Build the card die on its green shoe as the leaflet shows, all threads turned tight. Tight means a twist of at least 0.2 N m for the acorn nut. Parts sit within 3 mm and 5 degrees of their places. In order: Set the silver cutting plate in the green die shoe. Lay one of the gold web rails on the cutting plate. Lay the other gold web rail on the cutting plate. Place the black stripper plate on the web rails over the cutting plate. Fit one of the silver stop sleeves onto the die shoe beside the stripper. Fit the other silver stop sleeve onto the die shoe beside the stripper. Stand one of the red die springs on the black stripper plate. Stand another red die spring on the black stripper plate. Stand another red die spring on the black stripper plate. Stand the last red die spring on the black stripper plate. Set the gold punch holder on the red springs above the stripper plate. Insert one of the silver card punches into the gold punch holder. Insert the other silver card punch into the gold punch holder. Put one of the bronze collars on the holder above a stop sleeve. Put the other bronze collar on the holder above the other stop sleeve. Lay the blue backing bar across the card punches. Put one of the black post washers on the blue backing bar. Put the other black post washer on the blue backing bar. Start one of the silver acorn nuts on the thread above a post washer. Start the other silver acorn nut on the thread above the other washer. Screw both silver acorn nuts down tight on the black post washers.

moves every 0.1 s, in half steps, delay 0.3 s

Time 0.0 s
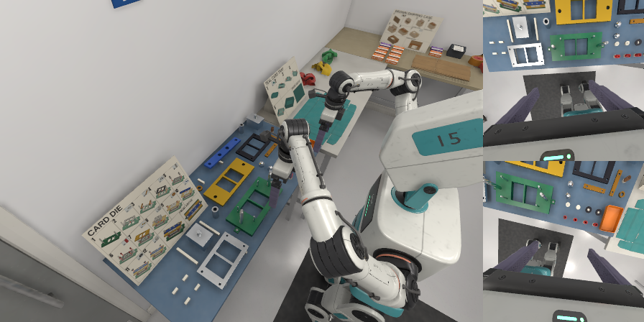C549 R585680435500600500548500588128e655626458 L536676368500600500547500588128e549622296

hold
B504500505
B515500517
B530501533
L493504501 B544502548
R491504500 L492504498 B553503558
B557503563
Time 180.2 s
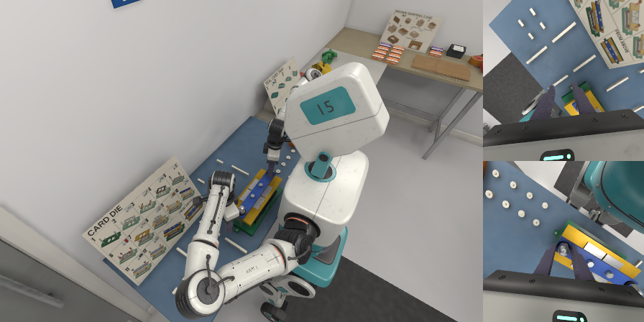C549 R536725428499600500494500400038e576644491 L490715358499600499452501588045e481646282

R500500500500386500500 L533506550
R501500498498386499500e495524506 L520504528503502499500
R499500497500384500500 L507502512
R500500500500384500500
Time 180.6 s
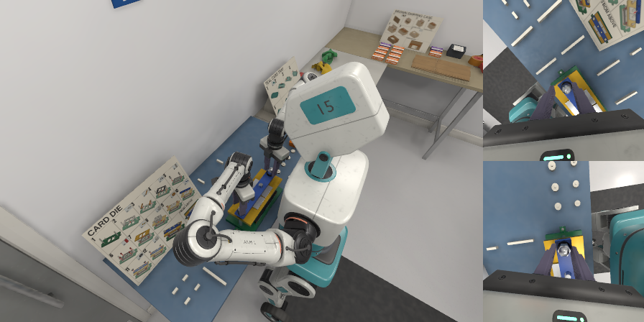C549 R536725428500600500572500431038e575650492 L501715375499600499453500588045e478634304

R500500500500386500500e493516501 L498500499501500498500
R500500500500386500500 L500500500
R500500500500384500500 L500500500
R500502500500384500500
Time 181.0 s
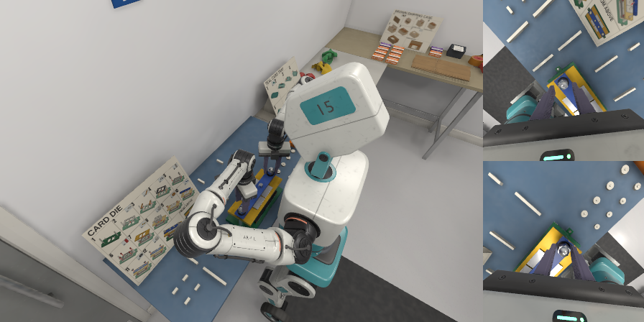C549 R536725428500600500599500511038e573655494 L503716377500600500454500589045e477633308

R500500500500386500500e493516501
R500500500500386500500
R500500500500384500500
R500500500500398500500e495516502
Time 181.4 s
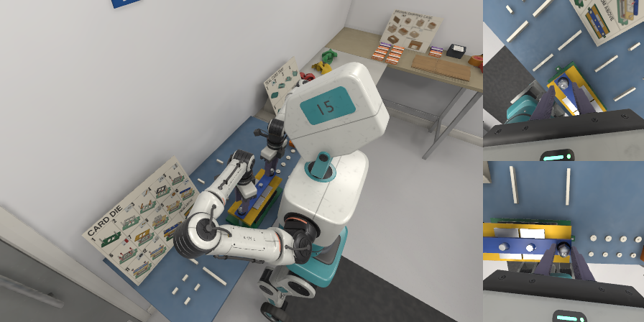C549 R536725428500600500555500583038e572660495 L503716377500600500453500589045e477633308

R500500500502422501500
R500500500502450501500
R500500500500478500500
hold
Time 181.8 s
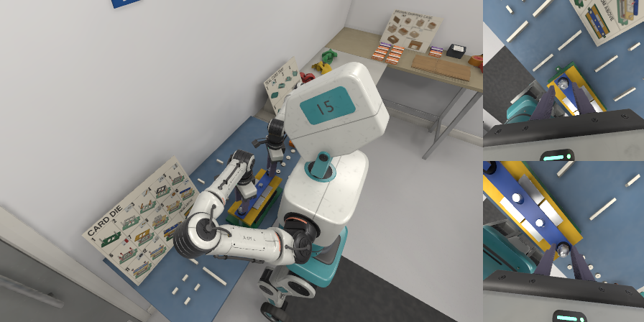C549 R536725428500600500479500598038e570664495 L503716377500600500453500589045e477633308

hold
hold
L501522498
L499542497
L499544497
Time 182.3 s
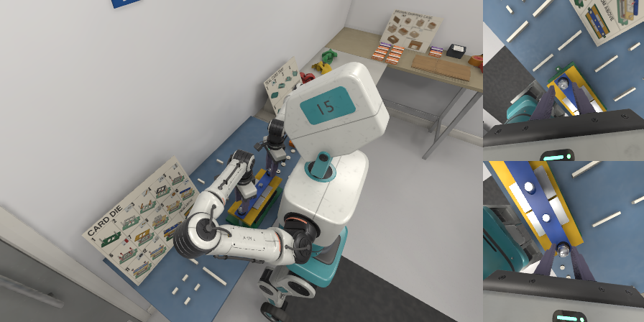C549 R536725428500600500464500593038e570665495 L503716377500600500453500589045e477633308

L501536498
L502520501
hold
L500500500
